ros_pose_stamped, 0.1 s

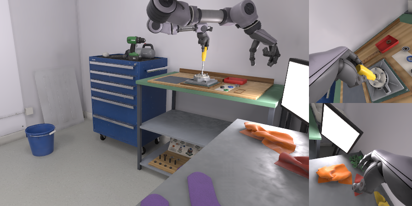R 380 -401 1121, 0 0 -100, 98 -17 0, 53, tips 15 13 124, 24 81 125, 5 81 126, -11 40 66, -27 38 59. L 414 376 1112, -4 5 -100, -65 -76 -1, 18, tips 15 -28 124, 22 -63 126, 5 -59 125, -12 -43 56, -28 -40 51. Base. Camera -215 -1330 1243, 15 95 -29, 99 -15 1
right_pose: {position: {x: 0.3798, y: -0.4007, z: 1.1206}, orientation: {x: -0.766, y: -0.642, z: 0.000, w: 0.001}}
right_gripper: {position: 0.0526}
right_thumb: {thumb_x: 0.0148, thumb_y: 0.0132, thumb_z: 0.1243}
right_index: {index_x: 0.0236, index_y: 0.0807, index_z: 0.1253}
right_middle: {middle_x: 0.0050, middle_y: 0.0809, middle_z: 0.1257}
right_ring: {ring_x: -0.0113, ring_y: 0.0397, ring_z: 0.0660}
right_little: {little_x: -0.0271, little_y: 0.0378, little_z: 0.0591}
left_pose: {position: {x: 0.4140, y: 0.3763, z: 1.1119}, orientation: {x: -0.937, y: 0.348, z: 0.026, w: 0.016}}
left_gripper: {position: 0.0184}
left_thumb: {thumb_x: 0.0148, thumb_y: -0.0278, thumb_z: 0.1240}
left_index: {index_x: 0.0219, index_y: -0.0635, index_z: 0.1256}
left_middle: {middle_x: 0.0050, middle_y: -0.0590, middle_z: 0.1250}
left_ring: {ring_x: -0.0118, ring_y: -0.0427, ring_z: 0.0556}
left_little: {little_x: -0.0277, little_y: -0.0400, little_z: 0.0508}
base: {forward: 0.0000, left: 0.0000, turn_left: 0.000}

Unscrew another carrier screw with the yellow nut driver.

right_pose: {position: {x: 0.3798, y: -0.4006, z: 1.1206}, orientation: {x: -0.767, y: -0.642, z: 0.000, w: 0.001}}
right_gripper: {position: 0.0529}
right_thumb: {thumb_x: 0.0154, thumb_y: 0.0125, thumb_z: 0.1241}
right_index: {index_x: 0.0238, index_y: 0.0812, index_z: 0.1253}
right_middle: {middle_x: 0.0050, middle_y: 0.0807, middle_z: 0.1257}
right_ring: {ring_x: -0.0114, ring_y: 0.0397, ring_z: 0.0661}
right_little: {little_x: -0.0271, little_y: 0.0378, little_z: 0.0592}
left_pose: {position: {x: 0.4146, y: 0.3763, z: 1.1129}, orientation: {x: -0.810, y: 0.585, z: 0.014, w: 0.021}}
left_gripper: {position: 0.0037}
left_thumb: {thumb_x: 0.0210, thumb_y: -0.0659, thumb_z: 0.1069}
left_index: {index_x: 0.0199, index_y: -0.0372, index_z: 0.1144}
left_middle: {middle_x: 0.0050, middle_y: -0.0481, middle_z: 0.1197}
left_ring: {ring_x: -0.0116, ring_y: -0.0423, ring_z: 0.0559}
left_little: {little_x: -0.0274, little_y: -0.0397, little_z: 0.0511}
